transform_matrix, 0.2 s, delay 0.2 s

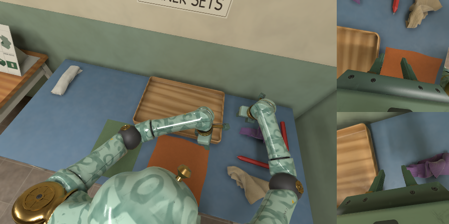R 676 -345 126, 41 1 -91, 1 -100 0, 47. L 476 -180 127, -1 -35 -94, -100 7 -1, 46. Base. Camera 128 -30 874, 53 8 -85, 24 -97 5
right matrix: 0.912 0.010 0.410 0.676 0.009 -1.000 0.005 -0.345 0.411 -0.001 -0.912 0.126; gripper: 0.047
left matrix: -0.066 -0.998 -0.012 0.476 -0.935 0.066 -0.348 -0.180 0.348 -0.011 -0.937 0.127; gripper: 0.046
base: 0.000 0.000 0.000

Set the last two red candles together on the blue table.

right matrix: 0.912 0.010 0.410 0.676 0.009 -1.000 0.005 -0.345 0.410 -0.001 -0.912 0.125
left matrix: -0.066 -0.998 -0.013 0.477 -0.935 0.066 -0.348 -0.180 0.348 -0.011 -0.937 0.126
base: -0.001 -0.093 -0.003
